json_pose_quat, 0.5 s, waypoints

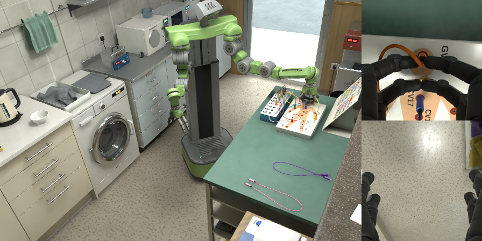R 395 -343 818, -2 3 -100, 87 48 0, 126, tips 18 -74 147, 18 74 147, -18 74 147, -18 -74 147. L 537 552 860, -14 16 -98, 73 68 1, 3, tips 18 10 128, 18 -10 128, -18 -7 129, -18 7 129. Base. Camera 2138 -708 2111, -80 18 -57, 28 96 -9
{"right": {"position": [0.395, -0.343, 0.818], "rotation": [0.016, -0.508, -0.861, -0.010], "gripper": 0.126, "thumb": [0.018, -0.074, 0.147], "index": [0.018, 0.074, 0.147], "middle": [-0.018, 0.074, 0.147], "ring": [-0.018, -0.074, 0.147]}, "left": {"position": [0.537, 0.552, 0.860], "rotation": [0.096, -0.398, -0.911, -0.048], "gripper": 0.003, "thumb": [0.018, 0.010, 0.128], "index": [0.018, -0.010, 0.128], "middle": [-0.018, -0.007, 0.129], "ring": [-0.018, 0.007, 0.129]}, "base": [0.000, 0.000, 0.000]}

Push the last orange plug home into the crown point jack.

{"right": {"position": [0.396, -0.343, 0.817], "rotation": [0.016, -0.508, -0.861, -0.009]}, "left": {"position": [0.537, 0.551, 0.846], "rotation": [0.096, -0.399, -0.911, -0.043], "gripper": 0.000, "thumb": [0.018, 0.005, 0.127], "index": [0.018, -0.002, 0.126], "middle": [-0.018, -0.001, 0.126], "ring": [-0.018, 0.001, 0.126]}}
